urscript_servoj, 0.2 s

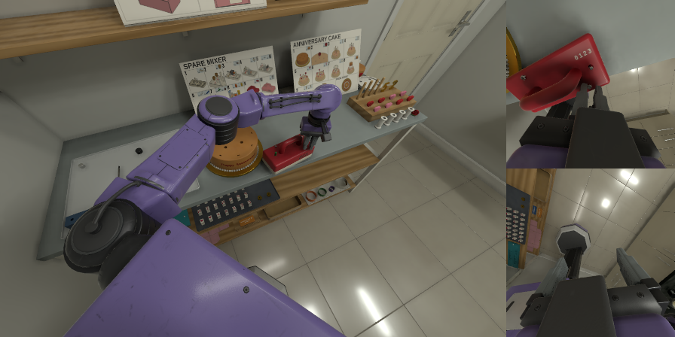R joints 162 74 58 118 9 -152 110, 341 -319 375, 0 0 -100, 0 -100 0, 94. L joints 92 13 78 51 -51 -99 93, 640 102 87, 0 0 -100, 43 -90 0, 14. Torso joints 780. Base. Head 31 55. Camera 112 37 624, 49 29 -82, 52 -86 0
servoj([2.8213, 1.2876, 1.0156, 2.0557, 0.1501, -2.6606, 1.9232]) # right
rq_move(0) # right
servoj([1.6011, 0.2184, 1.3610, 0.8879, -0.8906, -1.7247, 1.6310]) # left
rq_move(216) # left
set_torso([0.780])
set_base([0.000, 0.000, 0.0000])
set_head([0.5415, 0.9622])

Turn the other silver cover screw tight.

servoj([2.8191, 1.2900, 1.0165, 2.0580, 0.1469, -2.6590, 1.9221]) # right
servoj([1.6487, 0.2090, 1.2559, 0.8914, -0.8157, -1.6673, 2.2520]) # left
set_base([0.000, 0.000, -0.0001])
set_head([0.5393, 0.9617])
